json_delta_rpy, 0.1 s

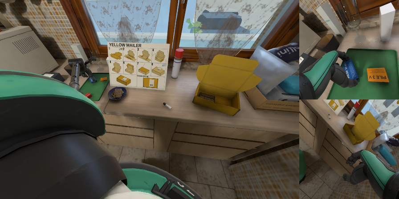R 332 -332 150, 0 0 -100, 77 64 0, 34, tips 15 22 125, 24 71 126, 6 71 126, -10 40 67, -22 39 60. L 373 808 25, 14 -4 -99, -31 -95 0, 70, tips 15 -6 125, 24 -91 126, 6 -91 126, -10 -40 63, -21 -39 57. Base. Head 34 46. Camera 83 45 499, 55 39 -74, 56 -83 -2

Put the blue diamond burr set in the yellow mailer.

{"left": {"position": {"x": -8.9, "y": -6.1, "z": 15.6}, "grip": 0.58}}
